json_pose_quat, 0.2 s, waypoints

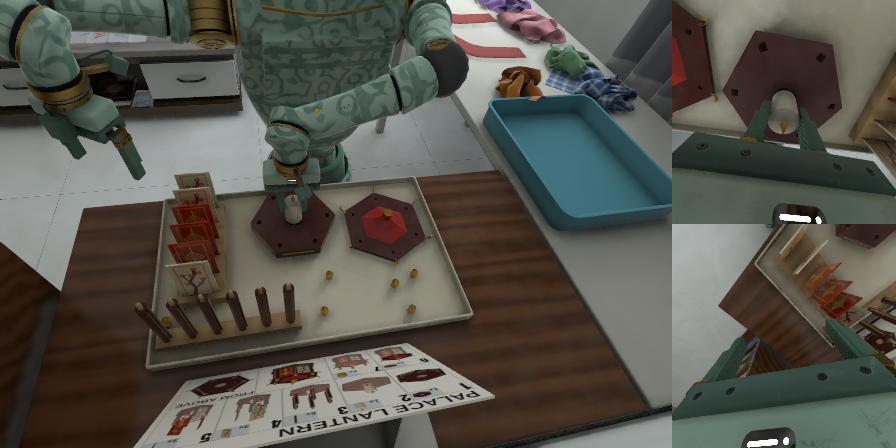R 449 -418 266, 0 1 -100, 53 85 1, 110. L 438 -109 81, 1 1 -100, -9 -100 -1, 36. Base. Camera 954 -164 721, -57 17 -80, 20 98 7
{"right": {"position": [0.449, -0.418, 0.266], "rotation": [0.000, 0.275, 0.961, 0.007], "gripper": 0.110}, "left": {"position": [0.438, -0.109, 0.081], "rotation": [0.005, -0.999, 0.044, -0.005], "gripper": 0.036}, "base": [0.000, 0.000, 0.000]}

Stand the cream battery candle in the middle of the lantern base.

{"left": {"position": [0.438, -0.110, 0.074], "gripper": 0.027}}
